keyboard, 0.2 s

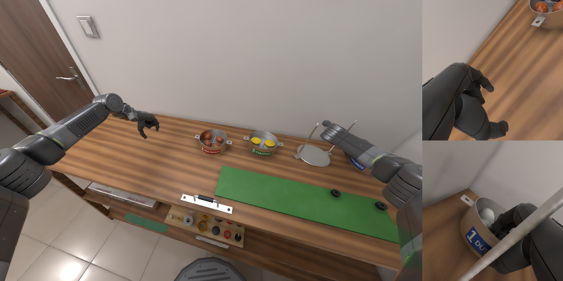R 680 503 438, 42 91 -4, 90 -42 -8, 18, tips 15 30 124, 21 63 125, 4 64 125, -13 64 122, -28 66 109. L -292 443 534, 0 100 0, -57 0 -82, 35, tips 15 -12 124, 15 -81 125, 6 -43 74, -10 -40 66, -21 -39 60. Base. Head -6 39. Camera 541, 0 68 73, 100 -1 0

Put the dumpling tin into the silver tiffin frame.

R> x3 thumb 0 2 0 index 0 -2 0 middle 0 -2 0 ring 0 -4 0 little 0 -3 0
